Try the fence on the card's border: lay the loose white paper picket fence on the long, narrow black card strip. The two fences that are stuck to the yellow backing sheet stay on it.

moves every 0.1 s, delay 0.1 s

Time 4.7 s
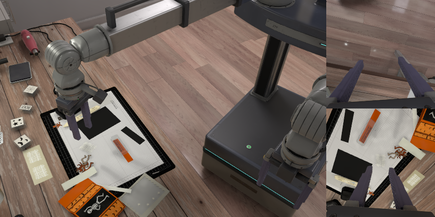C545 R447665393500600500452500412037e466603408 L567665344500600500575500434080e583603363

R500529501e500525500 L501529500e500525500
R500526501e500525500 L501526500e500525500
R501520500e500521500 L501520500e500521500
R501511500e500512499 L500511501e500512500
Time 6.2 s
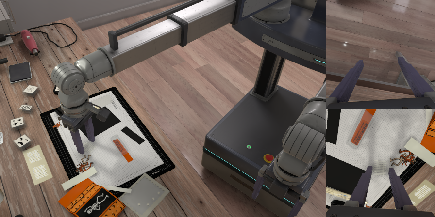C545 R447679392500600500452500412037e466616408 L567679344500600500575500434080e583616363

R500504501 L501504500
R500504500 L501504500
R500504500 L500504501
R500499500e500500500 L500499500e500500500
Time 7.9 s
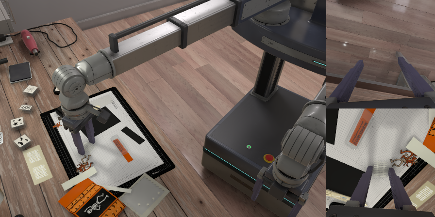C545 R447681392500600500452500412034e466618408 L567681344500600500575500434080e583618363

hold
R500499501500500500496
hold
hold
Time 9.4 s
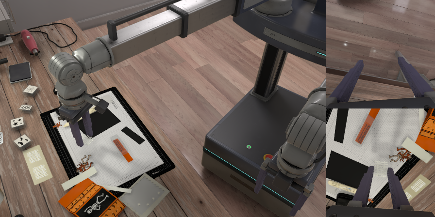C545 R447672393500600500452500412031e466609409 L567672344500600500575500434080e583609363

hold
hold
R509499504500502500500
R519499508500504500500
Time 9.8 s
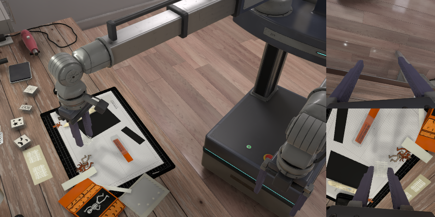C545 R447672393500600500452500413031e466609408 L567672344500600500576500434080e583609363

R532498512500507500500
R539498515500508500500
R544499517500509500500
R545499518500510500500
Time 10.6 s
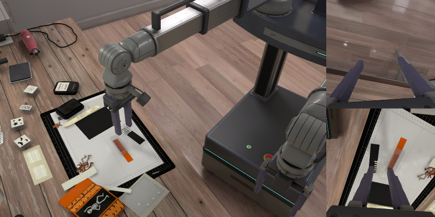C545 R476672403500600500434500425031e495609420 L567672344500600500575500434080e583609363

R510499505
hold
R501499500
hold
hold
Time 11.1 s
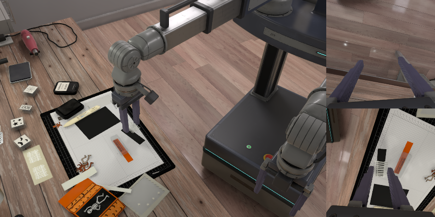C545 R479672404500600500432500427031e497609422 L567672344500600500575500434080e583609363

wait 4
R501501501 L500501500
R501508501e500509500 L500508500e500509500
R500516500e499517500 L501516500e500517500
R500521500e499522500 L501521501e500522500
R500519500e499520500 L501519500e500520500
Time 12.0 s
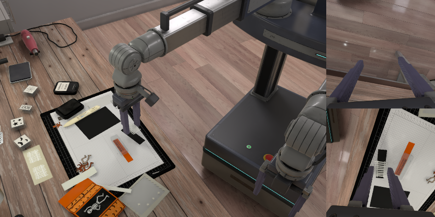C545 R479675404500600500432500427031e497612422 L567675344500600500575500434080e583612363

R501511500e500513500 L500512500e500513500
R500503500
L500499501
hold
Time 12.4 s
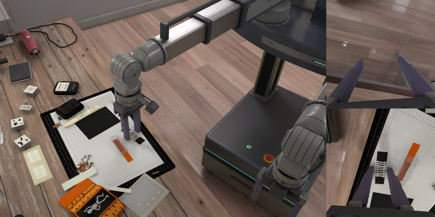C545 R479681404500600500432500427031e497618421 L567681344500600500575500434080e583618363

hold
hold
R501499500500500500511
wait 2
R500499501
hold
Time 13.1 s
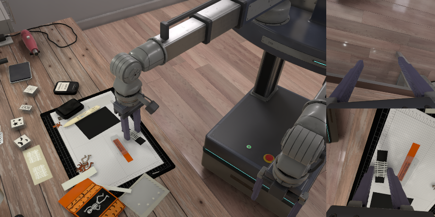C545 R479681404500600500432500427031e497618421 L567681344500600500575500434080e583618363

hold
hold
hold
R500498500 L500498500
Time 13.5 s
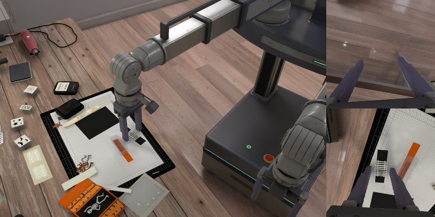C545 R479681404500600500432500427042e497618422 L567681344500600500575500434080e583618363

R500493500e499494500 L500493500e500494500
R500485500e499486500 L500485500e500486500
R501476500e500479500 L501476500e500479500
R501470500e500476500 L501470500e500476500
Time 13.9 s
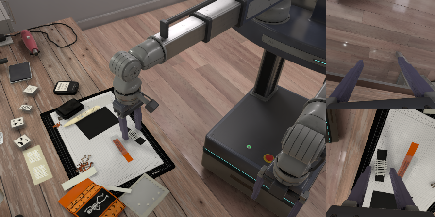C545 R479677404500600500432500427042e497613422 L567677344500600500575500434080e583613363

R501467500e500475500 L501467500e500475500
R500467501e499475500 L500467501e500475500
R500468501e499476500 L500468501e500476500
R500468500e499475500 L500468501e500475500
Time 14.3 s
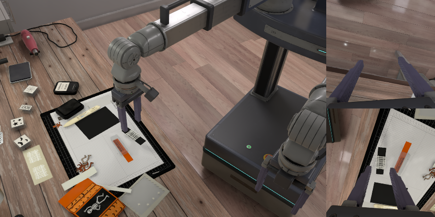C545 R479669404500600500432500427042e497606421 L567669344500600500575500434080e583606363

R500471500e499475500 L500471500e500475500
R500477500e499478500 L500477500e500478500
hold
hold
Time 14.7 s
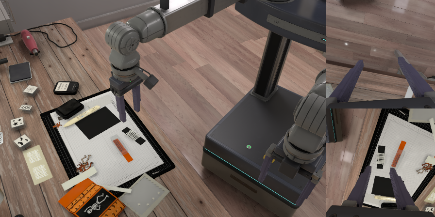C545 R479659404500600500432500427042e497596422 L567659344500600500575500434080e583596363

hold
hold
hold
hold
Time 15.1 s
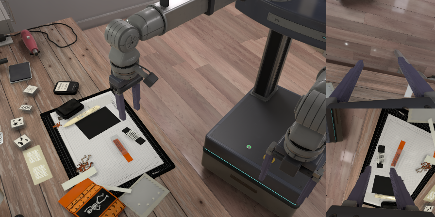C545 R479658404500600500432500427042e497595422 L567658344500600500575500434080e583595363

hold
hold
hold
hold
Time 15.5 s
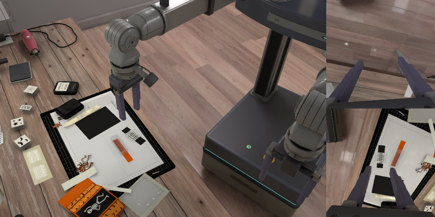C545 R479658404500600500432500427042e497595422 L567658344500600500575500434080e583595363

hold
hold
hold
hold
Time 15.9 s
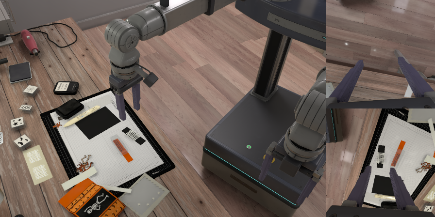C545 R479658404500600500432500427042e497595422 L567658344500600500575500434080e583595363

done
